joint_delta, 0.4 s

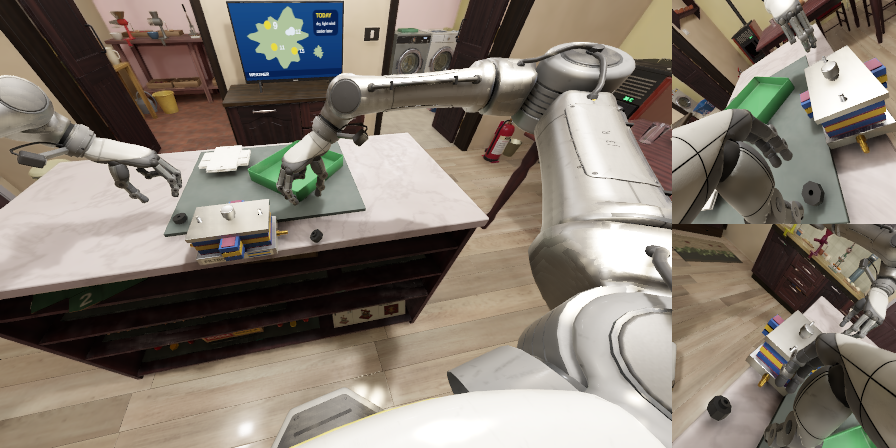R joints 91 64 -78 114 119 -51 -30, 570 -94 117, 1 0 -100, -3 100 0, 45, tips 13 18 134, 26 79 135, 7 80 136, -11 44 71. L joints 79 66 -64 89 119 -67 -42, 690 249 117, 1 0 -100, -21 98 -1, 49, tips 13 -17 134, 26 -82 136, 7 -83 135, -11 -43 71. Torso joints 626. Base. Head -19 46. Camera 132 -26 466, 66 -22 -72, -32 -95 0

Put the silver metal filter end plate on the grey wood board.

R570496471528440537696496t500504500i500500500m500499500r500500500 L491590543560571425433497t500498500i499501500m500501500r500500500 B500500500 E500500
